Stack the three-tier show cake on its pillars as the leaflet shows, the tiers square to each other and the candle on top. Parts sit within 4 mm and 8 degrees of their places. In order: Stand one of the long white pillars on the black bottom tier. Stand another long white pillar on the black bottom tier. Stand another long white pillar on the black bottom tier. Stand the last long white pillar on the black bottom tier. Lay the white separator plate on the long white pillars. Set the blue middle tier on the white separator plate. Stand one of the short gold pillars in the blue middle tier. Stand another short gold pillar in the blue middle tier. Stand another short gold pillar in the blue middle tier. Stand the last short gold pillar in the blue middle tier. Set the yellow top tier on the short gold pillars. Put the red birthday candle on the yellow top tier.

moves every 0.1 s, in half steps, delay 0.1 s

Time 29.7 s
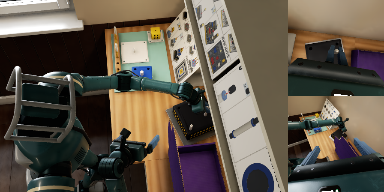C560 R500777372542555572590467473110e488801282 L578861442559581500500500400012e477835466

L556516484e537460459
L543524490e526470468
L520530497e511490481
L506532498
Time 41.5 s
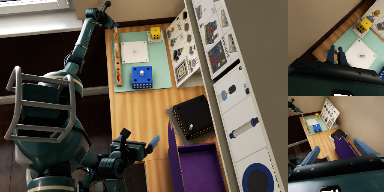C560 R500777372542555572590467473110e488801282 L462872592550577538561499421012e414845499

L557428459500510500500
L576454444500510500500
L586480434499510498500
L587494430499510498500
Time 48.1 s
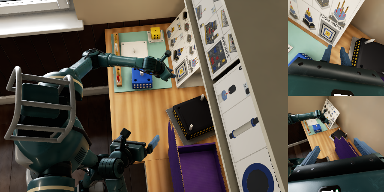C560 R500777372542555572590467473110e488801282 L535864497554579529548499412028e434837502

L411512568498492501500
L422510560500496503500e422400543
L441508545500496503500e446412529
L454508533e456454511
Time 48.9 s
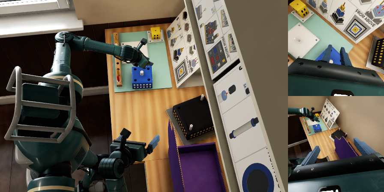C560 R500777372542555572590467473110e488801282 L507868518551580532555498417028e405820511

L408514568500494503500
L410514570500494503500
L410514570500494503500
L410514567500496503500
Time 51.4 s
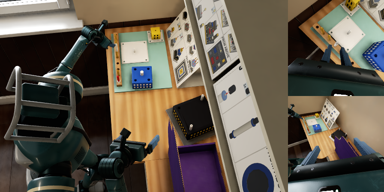C560 R500777372542555572590467473110e488801282 L457875556544582535563499422028e391859480

L500502500500500500500e567530479
L502502499e557522482
Le531510491
hold
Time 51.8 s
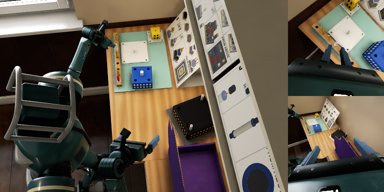C560 R500777372542555572590467473110e488801282 L457875556544582535563499422028e405865476

hold
L504508502
L510516507e489496506
L519530511e485492509
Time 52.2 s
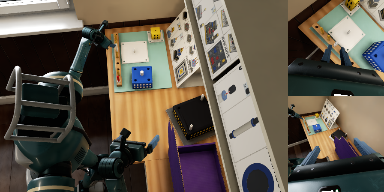C560 R500777372542555572590467473110e488801282 L457876556544582536563500422028e406865475

L522540516e493494508
L519540515
L517532512
L513524510
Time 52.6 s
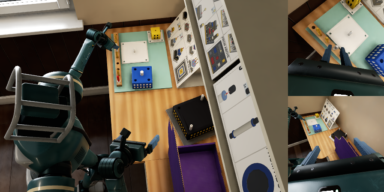C560 R500777372542555572590467473110e488801282 L461883559544583535563499422028e405864477

L509518508500500500481
hold
hold
hold
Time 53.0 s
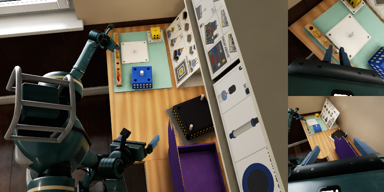C560 R500777372542555572590467473110e488801282 L463887561544583535563499423018e406864477

hold
hold
L500500500500500500496
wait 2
L500484500
L500464500
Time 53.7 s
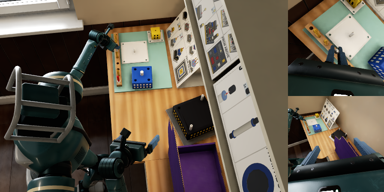C560 R500777372542555572590467473110e488801282 L463887561544582535563499423012e406864477

L502432499500502500500e504486522
L506408495500506500500e507480532
L522398486500512500500e506472541
L536404472500514500500e493464546
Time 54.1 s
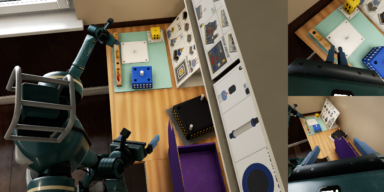C560 R500777372542555572590467473110e488801282 L464874560545582535562500421012e406862482

L559430455500514500500e498472534
L576458439499514498500e518488517
L586482428499514498500e530502502
L585496424500514500500e516498505
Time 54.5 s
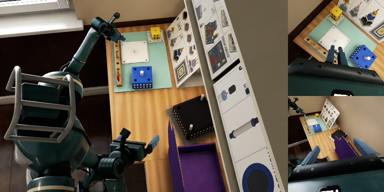C560 R500777372542555572590467473110e488801282 L475859551548582530553500415012e407856488

L583502421500514500500e507494510
L579504416499514498500
L577504413499514498500
L576502411499514498500
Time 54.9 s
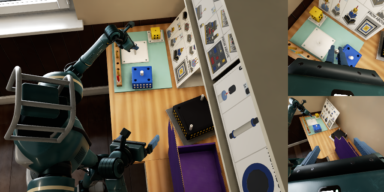C560 R500777372542555572590467473110e488801282 L493859534551583525545500410012e411856490

L572502409500514500500
L569502406500514500500e544506489
L566502406499516498500e539498498
L565502404499516498500e535490509
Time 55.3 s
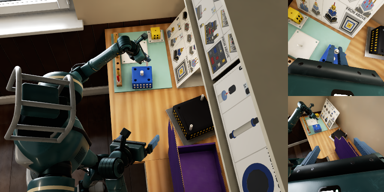C560 R500777372542556572590467473110e488801282 L509859514553583520535500406012e419857488

L562502404500514500500e543494500
L562502404500514500500e554498488
L563502401499514498500e552490495
L561504402499514498500e557490492
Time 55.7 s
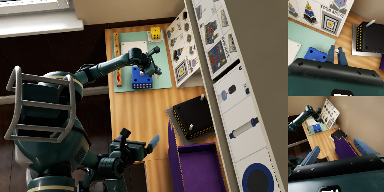C560 R500777372542555572590467473110e488801282 L522860493554583514525500403012e429855488

L559502406499514498500e560496479
L556502412500514500500e557488486
L543502434500510500500e542486493
L525500460
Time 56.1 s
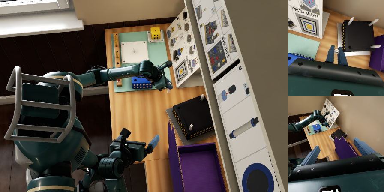C560 R500777372542556572590467473110e488801282 L535861473556583508515500401012e442853486

L511500481499502498500
L504500495
hold
hold
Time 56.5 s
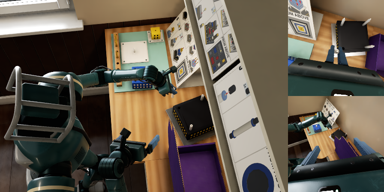C560 R500777372542555572590467473110e488801282 L538861468556582507513499401012e445852484

L509500488
L519502475e522492496
L532508460501500502500e532486493
L539512452
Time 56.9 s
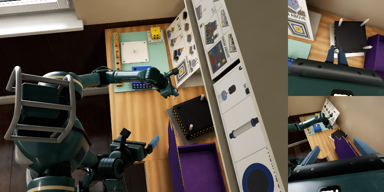C560 R500777372542555572590467473110e488801282 L541861464556583507513499401012e447852483

L529522460
L516532475e507502492
L507532490e496496508
L502526499e494496512
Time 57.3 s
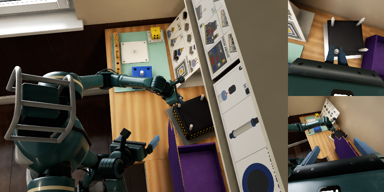C560 R500777372542555572590467473110e488801282 L547867457555583507513500401012e453851480

L500528500
L500534500
L500540500
L500542500
